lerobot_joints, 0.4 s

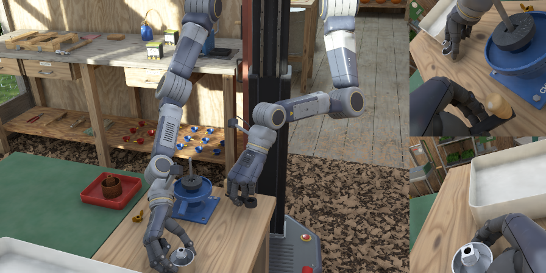R joints 13 50 -44 20 98 -14 -5, 753 -156 29, 37 67 -64, 88 -48 0, 51, tips 15 11 124, 24 76 125, 6 78 125, -9 40 59, -21 40 53. L joints 6 31 -53 76 13 -60 18, 521 -44 45, 0 0 -100, -87 49 0, 11, tips 15 -32 124, 23 -58 126, 7 -59 125, -10 -43 56, -22 -42 51. Torso joints 699. Base. Camera 1428 67 723, -86 -19 -47, -19 98 -5
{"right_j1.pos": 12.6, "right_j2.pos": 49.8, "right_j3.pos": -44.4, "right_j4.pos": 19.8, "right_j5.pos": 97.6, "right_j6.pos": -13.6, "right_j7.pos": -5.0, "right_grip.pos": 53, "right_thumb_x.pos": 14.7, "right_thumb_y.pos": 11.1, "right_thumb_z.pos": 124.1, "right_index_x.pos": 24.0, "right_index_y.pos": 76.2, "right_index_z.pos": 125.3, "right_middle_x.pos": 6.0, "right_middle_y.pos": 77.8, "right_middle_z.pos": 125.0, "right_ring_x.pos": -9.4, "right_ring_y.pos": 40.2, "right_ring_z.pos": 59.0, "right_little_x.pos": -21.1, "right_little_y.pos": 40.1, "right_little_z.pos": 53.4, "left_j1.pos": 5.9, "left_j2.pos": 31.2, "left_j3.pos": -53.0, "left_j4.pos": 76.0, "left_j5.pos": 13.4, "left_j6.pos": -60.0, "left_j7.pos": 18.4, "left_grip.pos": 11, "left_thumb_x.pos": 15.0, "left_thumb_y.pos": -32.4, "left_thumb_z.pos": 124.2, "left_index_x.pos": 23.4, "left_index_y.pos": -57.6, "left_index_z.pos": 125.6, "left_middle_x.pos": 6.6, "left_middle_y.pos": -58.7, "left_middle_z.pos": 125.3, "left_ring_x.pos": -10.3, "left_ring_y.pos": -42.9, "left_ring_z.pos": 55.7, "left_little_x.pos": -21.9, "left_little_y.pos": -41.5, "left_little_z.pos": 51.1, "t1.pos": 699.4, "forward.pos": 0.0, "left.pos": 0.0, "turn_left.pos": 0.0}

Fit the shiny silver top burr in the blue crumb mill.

{"right_j1.pos": 13.4, "right_j2.pos": 49.6, "right_j3.pos": -45.7, "right_j4.pos": 21.0, "right_j5.pos": 96.4, "right_j6.pos": -13.4, "right_j7.pos": -2.8, "right_grip.pos": 38, "right_thumb_x.pos": 16.2, "right_thumb_y.pos": 33.6, "right_thumb_z.pos": 120.5, "right_index_x.pos": 22.9, "right_index_y.pos": 64.8, "right_index_z.pos": 123.3, "right_middle_x.pos": 5.6, "right_middle_y.pos": 67.2, "right_middle_z.pos": 122.3, "right_ring_x.pos": -10.4, "right_ring_y.pos": 41.1, "right_ring_z.pos": 56.7, "right_little_x.pos": -21.4, "right_little_y.pos": 41.9, "right_little_z.pos": 51.2, "left_j1.pos": 5.9, "left_j2.pos": 31.2, "left_j3.pos": -53.0, "left_j4.pos": 76.1, "left_j5.pos": 13.4, "left_j6.pos": -60.1, "left_j7.pos": 18.4, "left_grip.pos": 0, "left_thumb_x.pos": 18.2, "left_thumb_y.pos": -51.0, "left_thumb_z.pos": 117.9, "left_index_x.pos": 21.8, "left_index_y.pos": -46.2, "left_index_z.pos": 121.7, "left_middle_x.pos": 6.1, "left_middle_y.pos": -51.7, "left_middle_z.pos": 122.6, "left_ring_x.pos": -10.6, "left_ring_y.pos": -42.4, "left_ring_z.pos": 56.0, "left_little_x.pos": -21.2, "left_little_y.pos": -40.6, "left_little_z.pos": 51.8, "t1.pos": 699.4, "forward.pos": 0.0, "left.pos": 0.0, "turn_left.pos": 0.0}
